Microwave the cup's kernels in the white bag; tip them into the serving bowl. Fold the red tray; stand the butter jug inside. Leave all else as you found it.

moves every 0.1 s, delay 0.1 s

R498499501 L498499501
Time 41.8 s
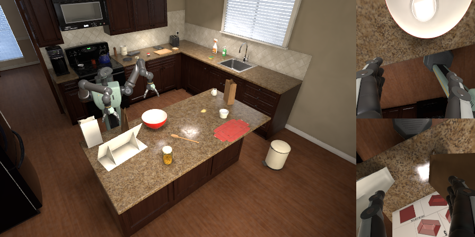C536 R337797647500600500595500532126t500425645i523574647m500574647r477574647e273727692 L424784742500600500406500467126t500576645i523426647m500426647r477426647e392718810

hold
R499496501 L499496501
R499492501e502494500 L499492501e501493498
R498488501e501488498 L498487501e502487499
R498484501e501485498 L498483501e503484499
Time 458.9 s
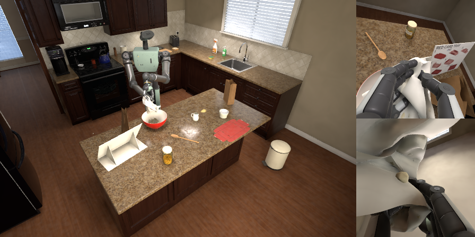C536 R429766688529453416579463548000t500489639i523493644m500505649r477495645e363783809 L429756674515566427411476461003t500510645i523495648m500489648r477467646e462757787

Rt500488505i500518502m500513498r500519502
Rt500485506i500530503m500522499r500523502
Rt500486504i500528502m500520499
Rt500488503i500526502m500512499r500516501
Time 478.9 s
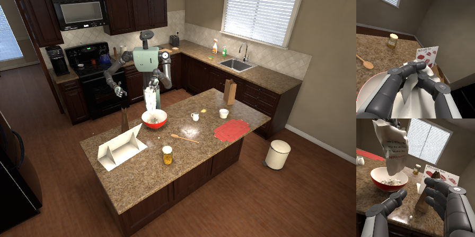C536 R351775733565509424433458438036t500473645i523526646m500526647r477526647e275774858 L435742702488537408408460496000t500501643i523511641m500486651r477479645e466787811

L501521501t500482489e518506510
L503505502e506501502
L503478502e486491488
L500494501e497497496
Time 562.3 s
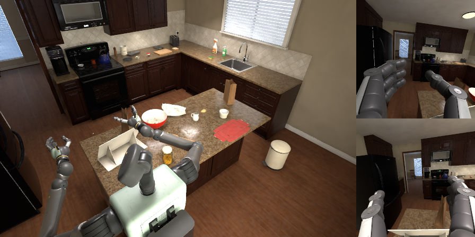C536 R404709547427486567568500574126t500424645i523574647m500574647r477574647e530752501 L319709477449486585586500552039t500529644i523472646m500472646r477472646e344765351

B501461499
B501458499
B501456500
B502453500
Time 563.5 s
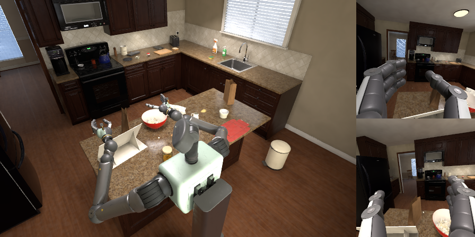C536 R455709591427486567568500573126t500424645i523574647m500574647r477574647e579752543 L370709521449486585586500551039t500529644i523472646m500472646r477472646e392765394

B502434500
B502432500
B502431500
B502431500
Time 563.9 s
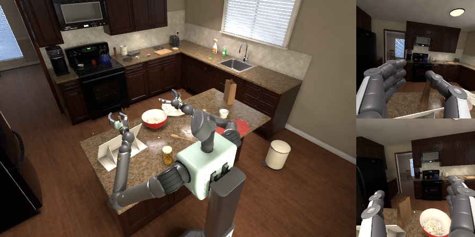C536 R478709610427486567568500573126t500424645i523574647m500574647r477574647e601752562 L392709541449486585586500551039t500529644i523472646m500472646r477472646e414765413

B502430499
B502429499
B502429500
B503428500
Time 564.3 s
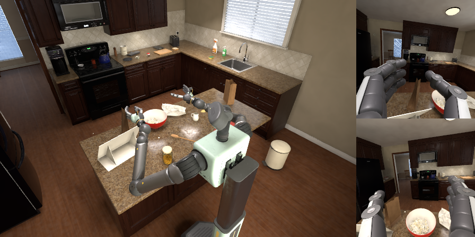C536 R501709631427486567568500573126t500424645i523574647m500574647r477574647e624752582 L416709561449486585586500551039t500529644i523472646m500472646r477472646e438765433

B503427500
B502428500
B502428500
B502429500
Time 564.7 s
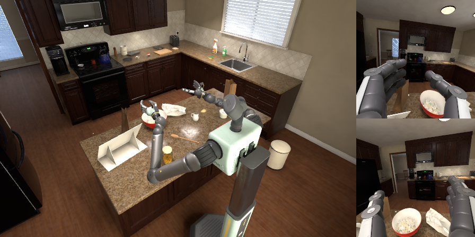C536 R522709649427486567568500573126t500424645i523574647m500574647r477574647e648752603 L437709580449486585586500551039t500529644i523472646m500472646r477472646e462765454

B502428499
B502431499
B502432500
B502433500
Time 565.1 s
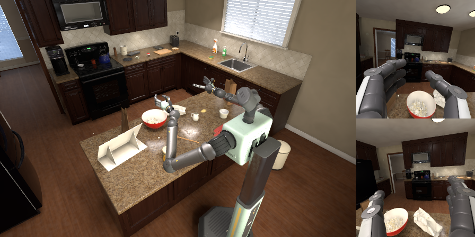C536 R550709672428486567568500573126t500424645i523574647m500574647r477574647e672752624 L464709603449486585586500551039t500529644i523472646m500472646r477472646e485765475

B502433500
B502436500
B502436500
B502438499
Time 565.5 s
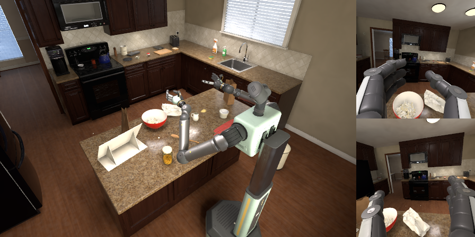C536 R571709691428486567568500573126t500424645i523574647m500574647r477574647e694752643 L486709622449486585586500551039t500529644i523472646m500472646r477472646e507765494

B502440500
B502443500
B502444500
B501447500
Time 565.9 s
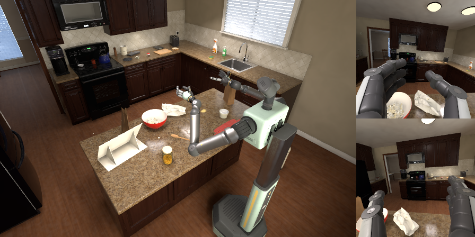C536 R589709706428486567568500573126t500424645i523574647m500574647r477574647e714752660 L503709637449486585586500551039t500529644i523472646m500472646r477472646e527765511

B501449500
B501452499
B502455499
B502458500
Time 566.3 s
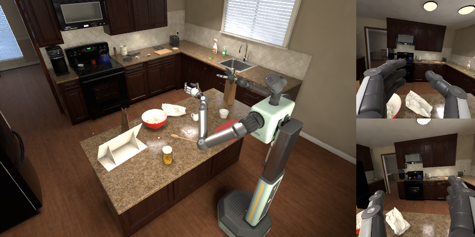C536 R608709723428486568568500573126t500424645i523574647m500574647r477574647e732752675 L523709654450486585586500551039t500529644i523472646m500472646r477472646e545765526

B501461500
B501464500
B501467500
B501470500
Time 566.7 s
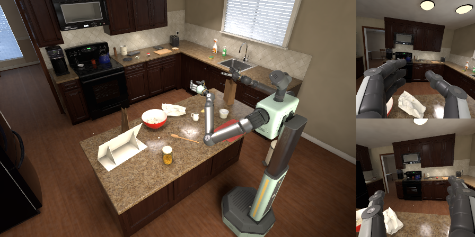C536 R619709733428486568568500573126t500424645i523574647m500574647r477574647e745752686 L534709664450486585586500551039t500529644i523472646m500472646r477472646e558765538

B501473500
B501477500
B500480500
B500484500
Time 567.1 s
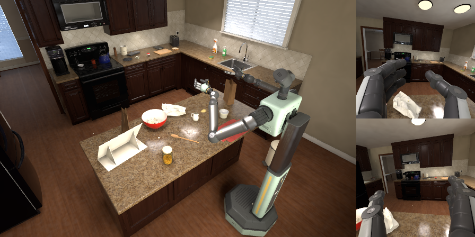C536 R630709741428486568568500573126t500424645i523574647m500574647r477574647e754752694 L544709672450486585586501551039t500529644i523472646m500472646r477472646e567765546

B501487500
B501491500
B500494500
hold
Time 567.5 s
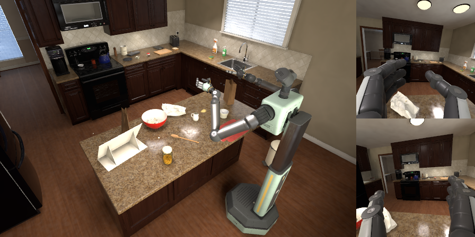C536 R633709745428486568568500573126t500424645i523574647m500574647r477574647e759752698 L548709676449486585586500551039t500529644i523472646m500472646r477472646e571765550

hold
hold
R500501498 L500501498
R501507499e498508500 L501507499e500507502
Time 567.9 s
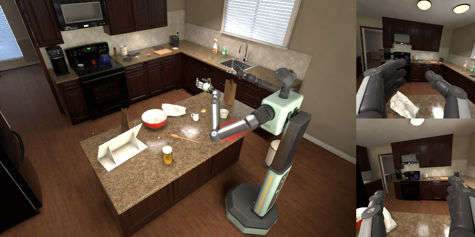C536 R633709744428486568568500573126t500424645i523574647m500574647r477574647e759752698 L547709675450486585586500551039t500529644i523472646m500472646r477472646e572765550

R501514500e498516501 L501514500e500515502
R501521500e498522500 L501521500e500521502
R501525499e499524499 L501525499e502524500
R501524498e499523499 L501524498e502523500
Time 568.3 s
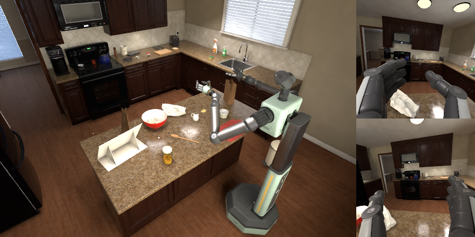C536 R633717745428486568568500573126t500424645i523574647m500574647r477574647e759758698 L548717676450486585586500551039t500529644i523472646m500472646r477472646e572771550

R501519498e498521500 L501519498e501521502
R501518498e497521501 L501518498e500520502
R501519499e497521501 L501518499e500520502
R501519499e498520500 L501518499e500520502
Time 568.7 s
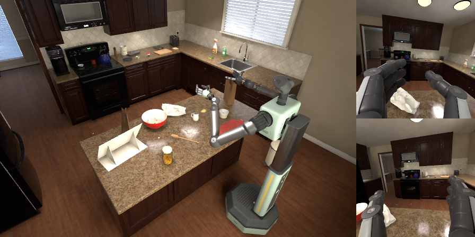C536 R633726744428486568568500573126t500424645i523574647m500574647r477574647e759767698 L548726675450486585586500551039t500529644i523472646m500472646r477472646e572781549

R501518499e498520500 L500518499e500520502
R501518499e498520501 L501518499e500520502
R500514499e497518502 L501514499e498518503
R501507499e497512502 L501507498e498511504
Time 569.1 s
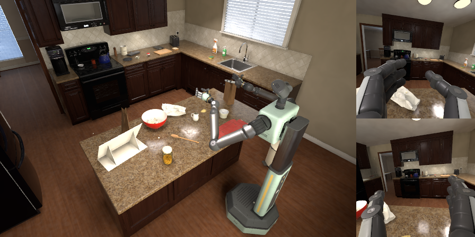C536 R633735744428486568568500573126t500424645i523574647m500574647r477574647e759776698 L548734676450486585586500551039t500529644i523472646m500472646r477472646e572789549

hold
R501498498
hold
hold
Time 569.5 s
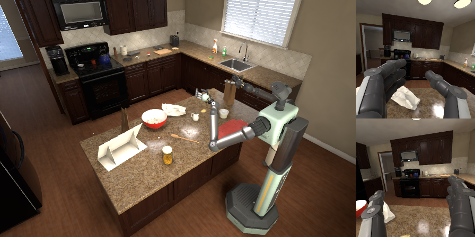C536 R633736744428486568568500573126t500424645i523574647m500574647r477574647e759779698 L548735675450486585586500551039t500529644i523472646m500472646r477472646e572792550

R501500500501499498500m500499500 L500501499498500502500
R507502502508497488500t500504500i500497500m500496500r500496500 L495503494489503511500
R513504505515494477500t500507500i500493500m500493500r500492500 L491504487480506520500
R517505505518492471500t500510500i500491500m500491500r500490500 L490504482475508524500e482460468
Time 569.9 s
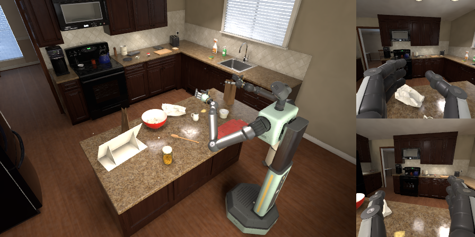C536 R635737746424490564565486574126t500427646i523571647m500571647r477571647e762776698 L546737674453490588586516548039t500529644i523472646m500472646r477472646e570790547

R518505505519492470500t500510499i500490499m500490499r500490499 L489506481473508524500e484458473
R517506507518493470500t500509499i500490499m500490499r500490499 L488507483473507524500e487462482
R515507508518493470500t500507500i500490500m500489500r500490500 L489507485473508525500e490466490
R515507507518492470500t500506500i500490500m500489500r500490500 L490508485473508525500e492470494
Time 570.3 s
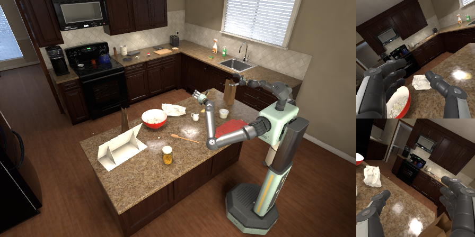C536 R642740748417510556540440570102t500438645i523558647m500558646r477558646e772763699 L541740667463511592576561523040t500529644i523472646m500472646r477472646e563773535

R515508504518491471500t500507500i500489500m500489500r500489500 L493509484474509524500e494475498
R516510501518489472500t500507499i500489500m500489500r500489500 L496511484475511524500e495478500
R516511498519488472500t500508499i500489500m500489500r500489500 L499512484476512524500
R516515496519487472500t500509499i500489500m500488500r500488500 L504516484476514524500
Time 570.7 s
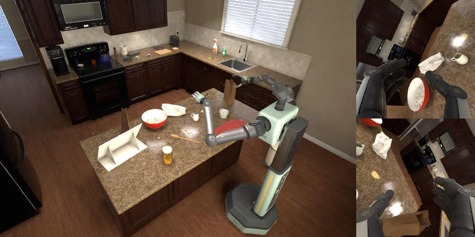C536 R648745749419531549498414551081t500445645i523546647m500545646r477545646e774755699 L538746660469533589547587485040t500529644i523472646m500472646r477472646e561761532

R516517493518485474500t500509500i500488500m500488500r500488500 L508519485477516524500
R517521490517483474500t500510500i500488500m500488500r500488500 L512523486478518523500
R517523488517481475500t500510500i500495500m500495500r500495500 L516525486479520521500
R516525484516479476500t500510500i500495500m500496500r500495500 L521527485479522521500
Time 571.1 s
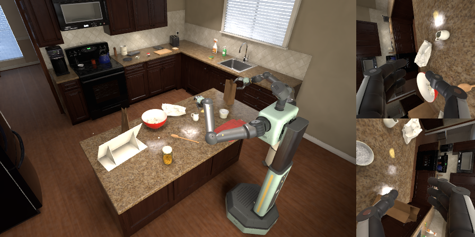C536 R655754746424550542454414520058t500455645i523532647m500531646r477531647e774751700 L542755654475552582507585448040t500529644i523472646m500472646r477472646e560756532

R516527481515477477500t500511500i500496500 L524529486480523520500e499490500
R516528480515476478500t500511500m500498500 L525530487480524519500e498484501
R516530479514476478500t500506499i500495499m500496499r500496499e498497501 L525530486480524519500e498479503
R516531479513477478500t500501500i500499500m500499500r500499500e497491502 L528532486480525518500e498481505
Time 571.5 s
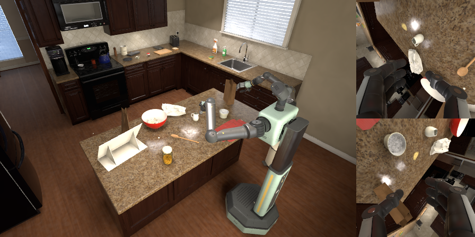C536 R661765739431565532429431485046t500465645i523528647m500529646r477529647e775749699 L551767648484567573467566432040t500529644i523472646m500472646r477472646e560751531

R517531478513476478500t500502500e498493501 L531535487480525516500e498480510
R519538474510475477500t500505500i500499500m500499500r500498500 L538542487479525511500
R521543470505475477500t500513497i500494499m500494499r500494499e491500504 L547546488479524505500e498476522
R523551467494478481500t500501500i500501500m500501500r500501500 L553551492482518493500
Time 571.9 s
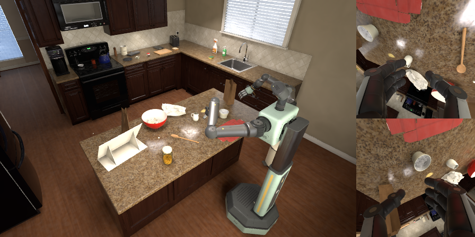C536 R670783727448583521424467443039t500470645i523526647m500527646r477526646e774747699 L567786641492585552426530440040t500529644i523472646m500472646r477472646e559744535

R525556464482484485500m500502501e501489500 L558551494484511483500e499489525
R525558464472491488500e502479499 L561552497486506475500e498506526
R524553467469496491500 L554545499488502474500e497518524
R515533478478499495500 L535530499493501482500
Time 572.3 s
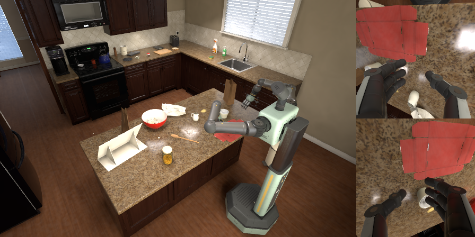C536 R680808712465593485431464437039t500471644i523527647m500528647r477527646e775743699 L593808639523592531426537444040t500529644i523472646m500472646r477472646e558740545

R505511492 L512509500498500493500
L502499498
hold
R500498498
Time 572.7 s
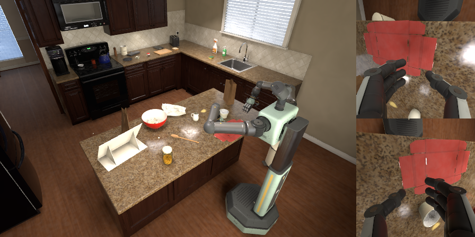C536 R682813708468591473430458442039t500471645i523527647m500528647r477528646e774744700 L599813639532591527430542443040t500529644i523472646m500472646r477472646e558744549

hold
L499500501
L499500501
hold
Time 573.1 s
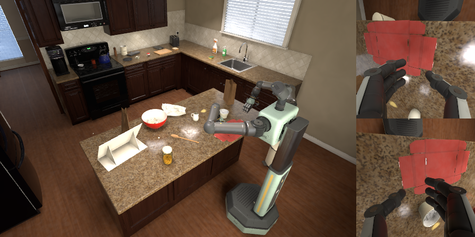C536 R682813708468591473430458442039t500471645i523527647m500528647r477528646e774744700 L598813639532591527430542443040t500529644i523472646m500472646r477472646e558744549

hold
R499516497 L501516497
R498533495 L502533496
R497540495 L502540496
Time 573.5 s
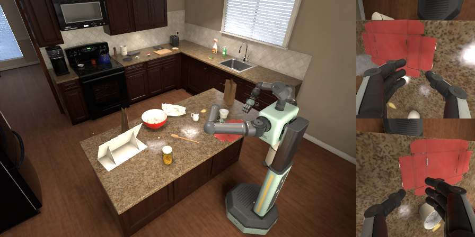C536 R682818707468591473430458442039t500471645i523527647m500528647r477528646e774745700 L599818639532591527430542442040t500529644i523472646m500472646r477472646e558745549

R496539495 L501538496
R497539495500500501500 L502538495
R498535495 L502535495
R500522496 L502522496
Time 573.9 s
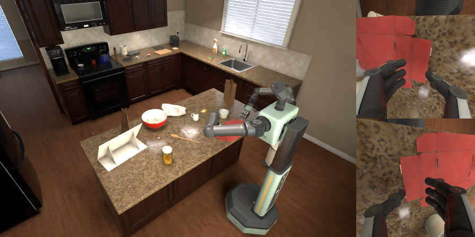C536 R680836706467590473430457442039t500471645i523527647m500528647r477528646e772752700 L599836638533591526430542442040t500529644i523472646m500472646r477472646e559754549

hold
hold
L500499499
hold
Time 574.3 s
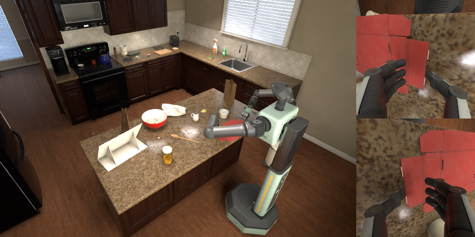C536 R680840705467590473430457442039t500471645i523527647m500528647r477528646e771754700 L599839637532591527430542443040t500529644i523472646m500472646r477472646e559756548

hold
R500499499 L501499499500500499500
R499499499 L501499499
hold
hold
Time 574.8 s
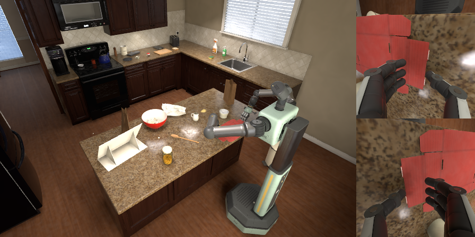C536 R680840705467590473430457442039t500471645i523527647m500528647r477528646e771754701 L599839637533591527430542442040t500529644i523472646m500472646r477472646e559756548

hold
R501501499 L500501499
R501503499 L500503500e500499503
R501505499500499500500 L500504500e500500503
R501505499 L500505500e500501503
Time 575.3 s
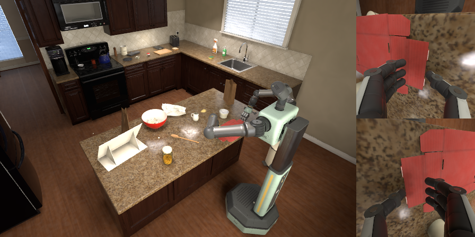C536 R680840705467590473430457442039t500471645i523527647m500528647r477528646e771754701 L599840637533590527430543442040t500529644i523472646m500472646r477472646e559756549

R501505498 L501506499
R500505498 L501504499500500501500
R500505499 L501505499
R500498499t500499501 L501498499
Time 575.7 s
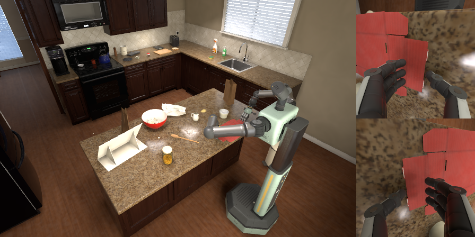C536 R680842705467591473431457442039t500471644i523527647m500528647r477528646e771755701 L599843637533591527430542443040t500529644i523472646m500472646r477472646e559757549

hold
hold
L500499499
hold
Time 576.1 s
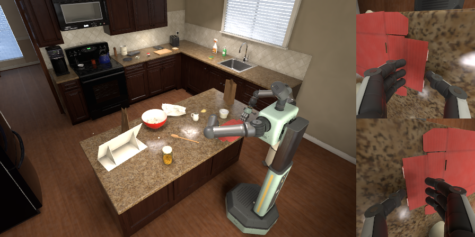C536 R680842706467591473431458442039t500471645i523527647m500528647r477528646e771755701 L599842638532591527430542442039t500529644i523472646m500472646r477472646e559757550

hold
L501500499
L501501499
L501503499
L500503499501500500500
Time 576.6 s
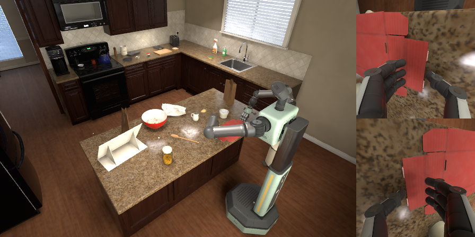C536 R680842705467590473431457442039t500471645i523527647m500528647r477528646e771755701 L599842638532591527430542442039t500529644i523472646m500472646r477472646e559757550

L500502498
L501499499500500500500t500501501
hold
Lt500502501
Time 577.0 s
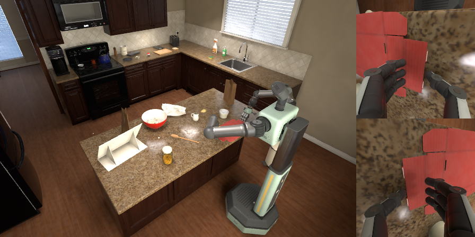C536 R680842705467590473431457442039t500471645i523527647m500528647r477528646e771755701 L599843637532591527430542443038t500528644i523472646m500472646r477472646e559757549

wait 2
L500500499t500502501
hold
R498500497 L501499501501499499500
R496500495 L503499502
R494500494 L506499504
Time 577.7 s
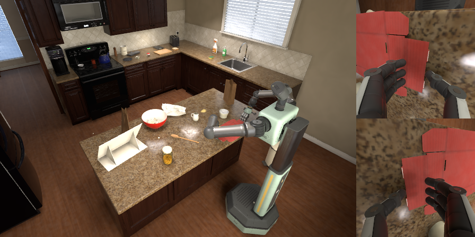C536 R679842705467590473431457442039t500471645i523527647m500528647r477528646e770755701 L600843638533590527431543442040t500530645i523472646m500472646r477472646e559757549

R494500494 L508500505
R494500493 L508500505
R493500493 L508500505
R493501492 L508501506
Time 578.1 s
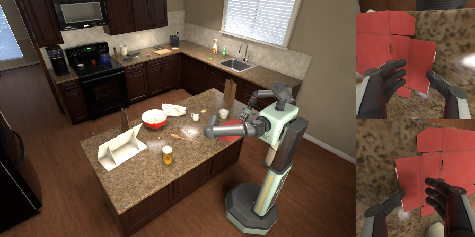C536 R677842703467591473431458442040t500470645i523527647m500528647r477528646e769755701 L602842640533591527430543442041t500531645i523472646m500472646r477472646e559758552

R493502493 L507502505t500497499
R495503494499500501500t500506499 Lt500494499
Rt500509499 L505503503t500491499
Rt500510499 Lt500489499
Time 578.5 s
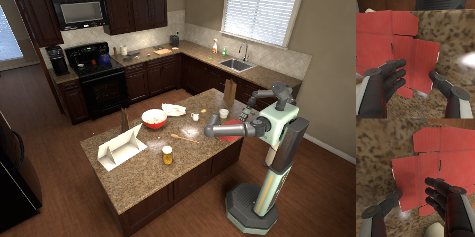C536 R676841702468591475430460442046t500464645i523527647m500528647r477528646e767755702 L603842641531591527430541442047t500537645i523472646m500472646r477472646e559758554

Rt500511499 Lt500488499
Rt500513499 Lt500487499
Rt500514499 Lt500486499
Rt500515498 Lt500485498
R496501495t500516498 L505500503t500484498
R496499495t500517498 L505498503t500483498
R496497495 L505496503t500482497
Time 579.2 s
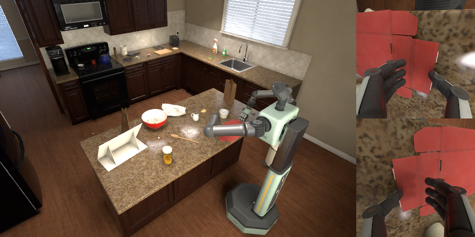C536 R676841702469592475429460442045t500465645i523527647m500528647r477528646e767755702 L603842641531591526430540441046t500535645i523472646m500472646r477472646e559758554

R496495495t500519497 L506495503t500481497
R496493494t500520496 L506492503t500480496
R495491493t500521496 L506490504t500479496
R493489493t500522495 L507489505t500478495
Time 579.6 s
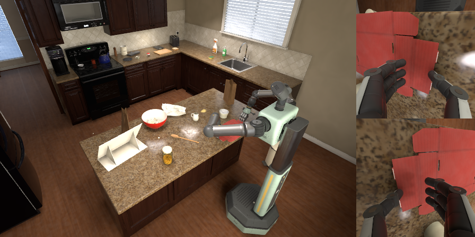C536 R676840702469592475429460442045t500465646i523527647m500528647r477528646e768755702 L603840641531591526430541441045t500535646i523472646m500472646r477472646e559757553

R492488492t500523495 L509489506t500477495
R491490491t500524494 L510489506t500476494
R491492491t500525494 L510491507t500475494
Rt500525493
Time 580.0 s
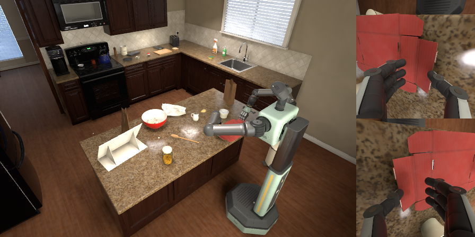C536 R675835701469592475429460442044t500466646i523527647m500528647r477528646e768753702 L604835641531591526430540441043t500533645i523472646m500472646r477472646e559755554

Rt500524493 Lt500477494
hold
R494505494 Lt500484496
Rt500510498 Lt500492499
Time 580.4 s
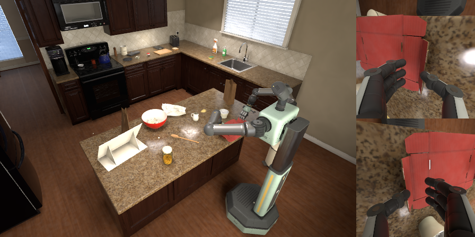C536 R675833701469592475429460442030t500480642i523527647m500528647r477528646e767753702 L605833642531591527430541442028t500518642i523472646m500472646r477472646e559754555

Rt500500502 Lt500502502
Rt500492506 Lt500510505
Rt500486507 Lt500516507
Rt500481508 Lt500520508
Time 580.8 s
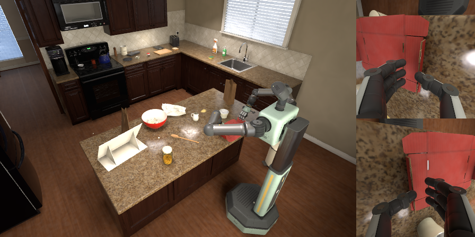C536 R673834700468591474430458442017t500493637i523527647m500528647r477528646e767753702 L606834643533590527430543442017t500507638i523472646m500472646r477472646e559755555

Rt500478508 Lt500523508
Rt500475508 Lt500524507
Rt500474507 Lt500525506
Rt500475506 Lt500522505
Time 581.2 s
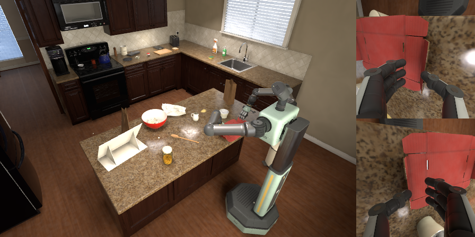C536 R674832700467591474430458442030t500480642i523527647m500528647r477528646e768753702 L605833642532591528430542442034t500524643i523472646m500472646r477472646e559754555

Rt500480504 Lt500514502
Lt500503501
Rt500501501 Lt500496500
Rt500507500 Lt500491500
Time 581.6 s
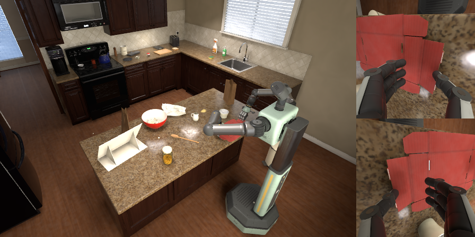C536 R673835700468591473430458442056t500454647i523527647m500528647r477528646e767754702 L605835643532591527430542442055t500545647i523472646m500472646r477472646e559755555

Rt500511500 Lt500488499
Rt500513499 Lt500486499
Rt500516499 Lt500485498
Rt500517498 Lt500484498
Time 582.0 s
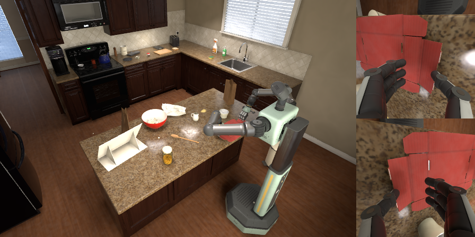C536 R674834700468591474430459442053t500457647i523527647m500528647r477528646e767754702 L605835643532591527430542442051t500541646i523472646m500472646r477472646e559755555

Rt500518497 Lt500483498
Rt500519497 Lt500482497
Rt500519497 Lt500482497
Rt500519497 Lt500482497
